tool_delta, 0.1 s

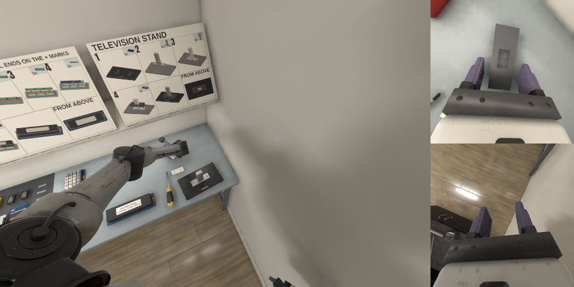R 185 732 -94, -47 82 33, 57 0 82, 48. L -267 884 535, -51 78 36, 58 0 81, 63. Base. Head 40 56. Camera 913, 0 83 56, 100 0 0

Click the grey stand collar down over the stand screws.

R500500500 L500500506499500500500 B500500500 E500500
